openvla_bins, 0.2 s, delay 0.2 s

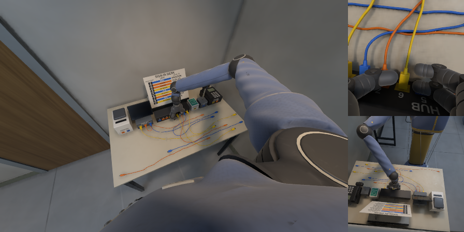R 38 5 1143, 8 57 82, -88 43 -21, 24, tips 0 -25 158, 15 22 160, -15 22 160. Base. Camera 937, 0 -61 -79

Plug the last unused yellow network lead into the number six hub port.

130 124 116 128 128 128 38 128 130 128 128 128 128 128 128 128 128 128 128
